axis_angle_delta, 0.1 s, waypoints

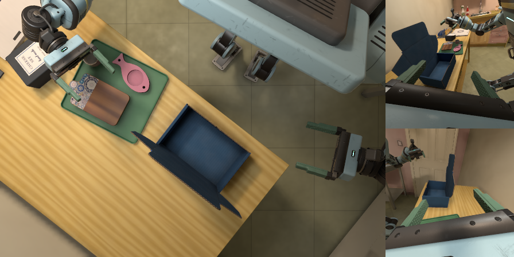R 549 -289 241, 20 97 -11, 92 -15 37, 110. L 365 269 255, 31 -91 -28, -90 -18 -39, 110. Base. Camera 479 9 1015, 3 -1 -100, -57 82 -2

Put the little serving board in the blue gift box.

right position: -0.1 0.0 0.0; rotation: 0.35 0.88 0.32 0.2
left position: 0.1 0.0 0.1; rotation: 0.54 0.61 -0.58 0.1
base: 2.5 1.0 -2.9
